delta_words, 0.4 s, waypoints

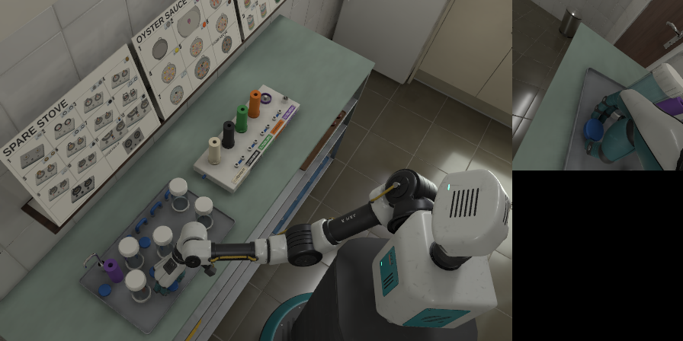R -152 1458 439, 0 100 0, -75 0 -66, 34, tips 15 22 124, 24 70 125, 6 71 125, -10 40 64, -21 39 58. Base. Camera 1485, 6 86 51, 100 -8 0

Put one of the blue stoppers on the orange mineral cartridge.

R right 10 up 80 away 20 cw 1 close 15t501506499i500498500m500498500r500500497l501501497 B500500500
